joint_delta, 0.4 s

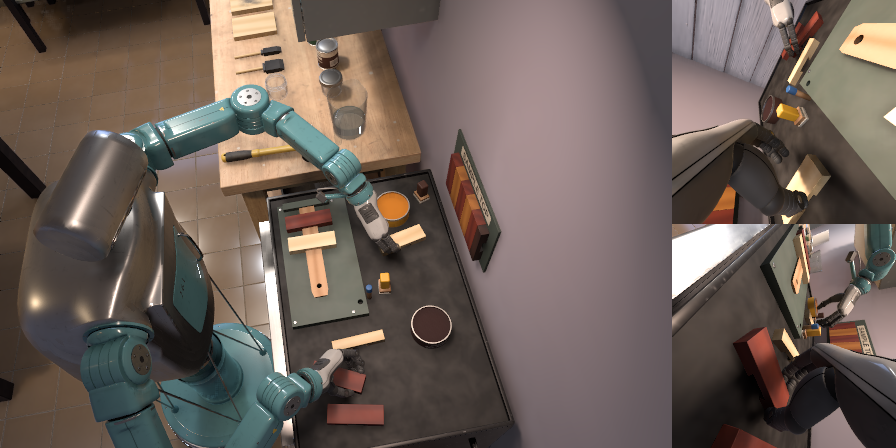R joints 20 61 -20 130 47 -58 -27, 468 -274 981, 52 -26 -81, 45 89 0, 35, tips 15 23 124, 21 72 125, 4 73 125. L joints 93 26 -91 80 83 -44 -29, 611 46 1017, 39 8 -92, -22 98 0, 53, tips 15 -13 124, 21 -81 125, 5 -81 125. Torso joints 335. Base. Camera 465 -576 2126, 2 52 -85, 98 -16 -7

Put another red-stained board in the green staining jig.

R599453452519541430473484t502520494i499486496m500493498 L500500500499500500500499t500500500i500500500m500500500 B500500500
